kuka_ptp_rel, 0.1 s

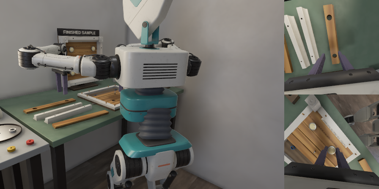R joints 105 5 -97 93 -76 84 15, 393 45 95, 1 -1 -100, -94 33 -1, 36. L joints 106 74 -101 102 -85 92 -33, 430 408 88, 1 -1 -100, 87 49 0, 56. Torso joints 281. Base. Camera -865 412 476, 88 -36 -30, -37 -93 6

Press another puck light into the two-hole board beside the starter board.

R: PTP_REL {A1 -0.54, A2 -2.41, A3 -0.50, A4 -0.80, A5 -0.49, A6 -1.07, A7 3.99}
R: GRIP(25.8)
L: PTP_REL {A1 -0.81, A2 1.73, A3 -0.14, A4 -0.75, A5 -0.98, A6 -0.37, A7 -2.53}
